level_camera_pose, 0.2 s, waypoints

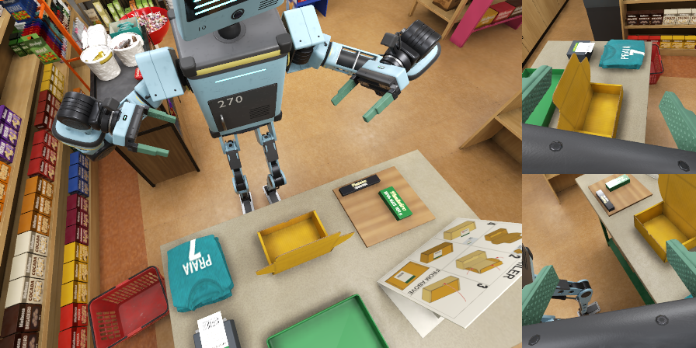R -298 504 433, 86 52 1, 3 -1 -100, 110. L 190 452 448, -73 42 -53, -41 35 84, 110. Base. Camera 951, -7 86 51, 100 8 0
R426626358586552501503499400110 L548613362427542447459535584110 B500500500

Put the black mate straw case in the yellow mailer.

R426626358586552501502499400110 B525471536
